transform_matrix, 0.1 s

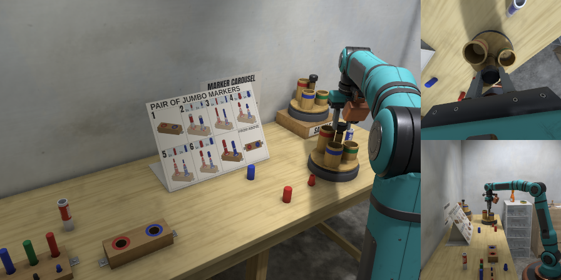R 559 -508 977, 0 0 -100, -56 -83 0, 34. Camera -35 424 1483, 73 -48 -49, -55 -83 0
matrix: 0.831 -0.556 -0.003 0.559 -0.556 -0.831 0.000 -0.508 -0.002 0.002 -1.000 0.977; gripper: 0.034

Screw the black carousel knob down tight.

matrix: 0.831 -0.556 0.003 0.559 -0.556 -0.831 -0.004 -0.508 0.005 0.001 -1.000 0.976; gripper: 0.045
